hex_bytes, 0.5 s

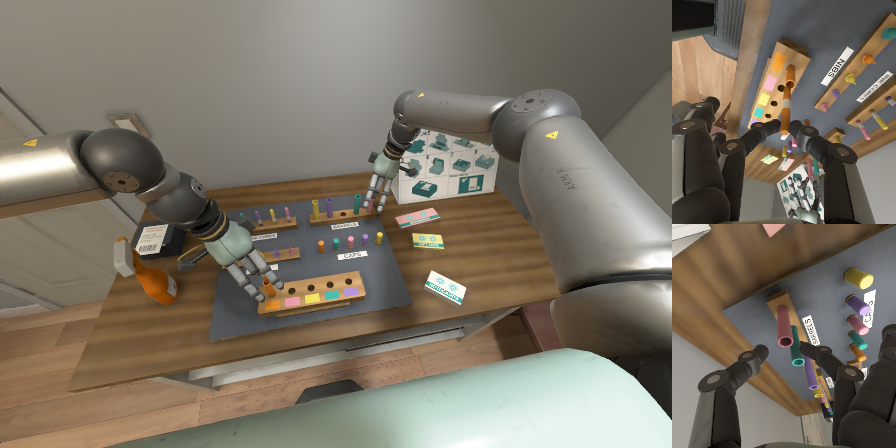R 127 565 609, -26 96 1, -17 -4 -99, 35, tips 0 -27 145, 23 102 129, 0 26 146, -23 102 129. L -176 477 274, 25 96 9, -49 5 87, 7, tips 0 14 144, 23 -78 145, 0 -10 146, -23 -78 145. Base. Camera 712, 0 78 63, 100 0 0

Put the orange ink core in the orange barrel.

7FD819803800800800B8280080080080080080080080080080080080080A817806800800800FFF800800800800800800800800800800800800800800800
